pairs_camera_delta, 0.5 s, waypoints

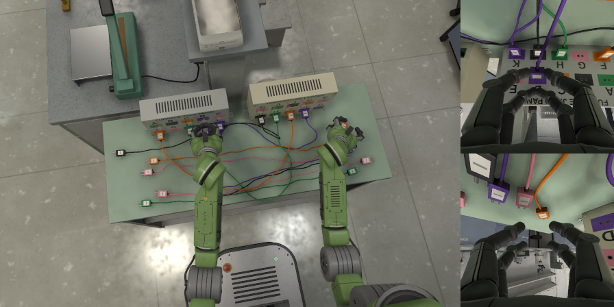R 413 -86 1158, 47 -37 80, -77 -62 16, 37, tips 18 -26 146, 18 27 146, -18 26 146, -18 -26 147. L -84 -76 1095, -11 -52 85, -99 15 -4, 18, tips 19 16 147, 18 -18 147, -18 -6 146, -18 4 146. Base. Camera 2014, 0 -25 -97

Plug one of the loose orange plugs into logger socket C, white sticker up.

R: position x=+6 y=-15 z=+11 rotation rx=+0.3 ry=-5.5 rz=-20.4 thumb thumb_x=+0 thumb_y=+0 thumb_z=+0 index index_x=+0 index_y=+0 index_z=+0 middle middle_x=+0 middle_y=+1 middle_z=+0 ring ring_x=+0 ring_y=+0 ring_z=-1 | L: position x=+0 y=+0 z=+0 grip=-15 thumb thumb_x=+0 thumb_y=-12 thumb_z=-4 index index_x=+0 index_y=+17 index_z=-6 middle middle_x=+0 middle_y=+16 middle_z=-7 ring ring_x=+0 ring_y=-16 ring_z=-8
